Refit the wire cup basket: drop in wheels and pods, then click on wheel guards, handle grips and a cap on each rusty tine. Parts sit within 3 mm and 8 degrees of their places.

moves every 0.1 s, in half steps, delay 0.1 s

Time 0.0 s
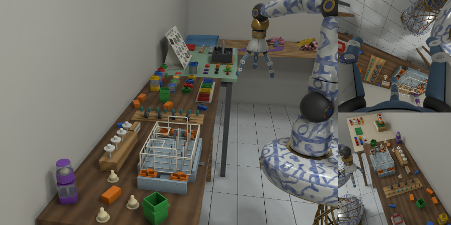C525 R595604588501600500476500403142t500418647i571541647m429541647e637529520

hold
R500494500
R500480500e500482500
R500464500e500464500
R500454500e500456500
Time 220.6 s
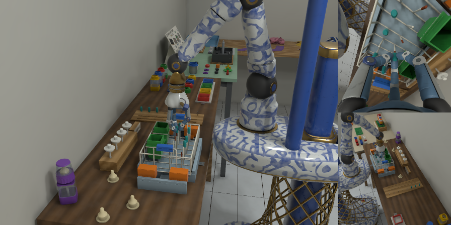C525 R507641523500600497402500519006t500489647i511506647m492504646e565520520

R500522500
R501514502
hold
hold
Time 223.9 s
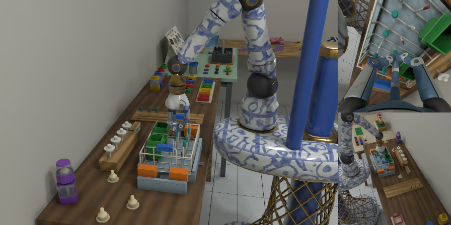C525 R507641523500600500402500519000t500497646i507506647m495506648e563521518

hold
R498504501t500504498i494494496m506493495
R498478501t500493500i503499498m497498498
R501442502t500482500i512505500m487505499
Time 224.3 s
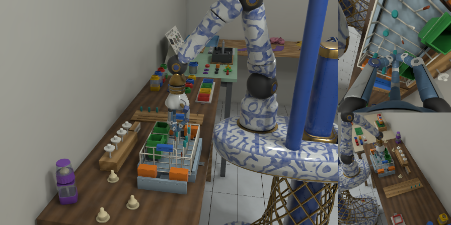C525 R507640523500600500402500519000t500494647i507505646m494505647e565520519

R501412506t500480500i515508501m484508500
R493408532i512507501
R483418563m492504500
R476456592
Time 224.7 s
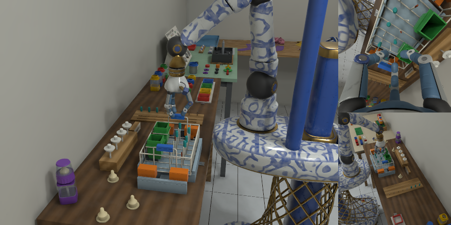C525 R505621530500600500402500519034t500474647i521513647m479513647e576517530

R472498613
R469524619i501500500
R469530619
R471532618
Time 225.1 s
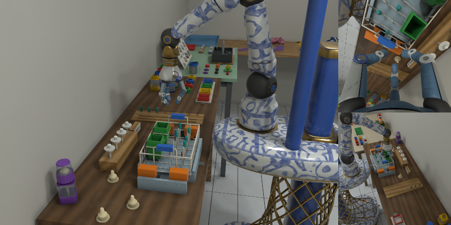C525 R500624554501600499402501519036t500474647i522513647m477513647e563520527

R472534620
R471534618e411538518
R471532618e415544532
R471532618e421548547
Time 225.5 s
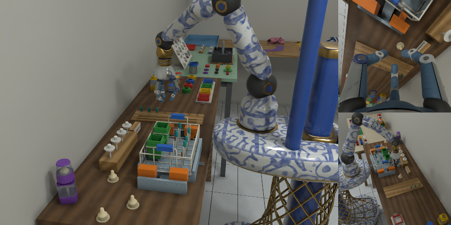C525 R494631580501600499402501519036t500474647i523513647m477513647e544528531

R472534620e428552559
R472534620e436554569
R472534620e443560574
R471540615
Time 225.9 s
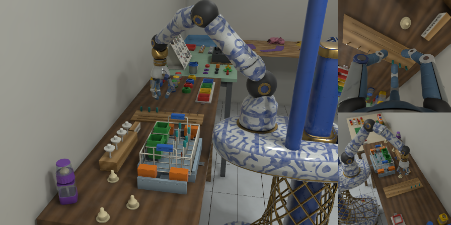C525 R489637602501600499402501519036t500474647i523513647m477513647e532537541

R472548608
R480558585
R485568559
R492560530
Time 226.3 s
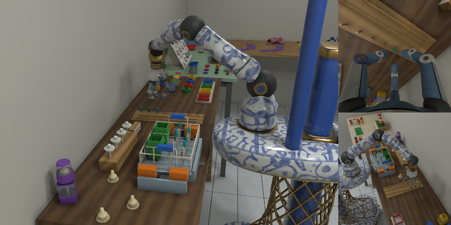C525 R484649623501600499402502519036t500474647i523513647m477513647e523552558

R495546512
R498524501
R500508500
hold
